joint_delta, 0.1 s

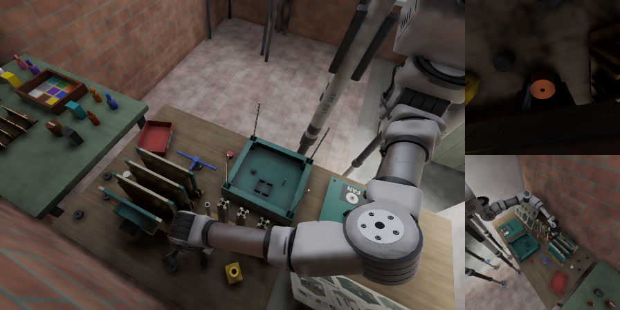R joints 1 96 120 84 72 63 -73, 655 -337 17, -13 2 -99, -7 -100 -1, 37. Torso joints 671. Base. Camera 767 -201 748, -50 -22 -84, -45 89 3

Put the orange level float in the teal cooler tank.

R489529481520483519497495 B500500500
